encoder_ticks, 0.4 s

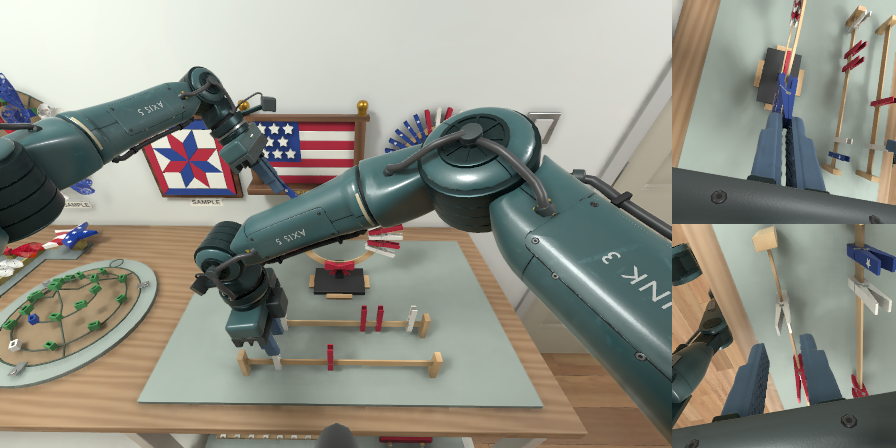R joints 104 -17 -120 76 -67 71 -6, 384 108 987, 0 -17 -99, 100 -1 0, 28. L joints 98 22 -92 45 -56 84 -68, 624 123 1158, -1 -52 -85, -100 1 0, 6. Torso joints 492. Base. Camera 117 1 1435, 80 0 -60, 0 -100 0
3232,1854,683,2914,1285,2859,1985,28,3159,2301,999,2558,1409,3000,1272,6,492,0,0,2048

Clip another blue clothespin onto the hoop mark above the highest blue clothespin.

3230,1856,680,2916,1282,2853,1985,28,3157,2301,999,2559,1408,2997,1273,0,492,0,0,2048
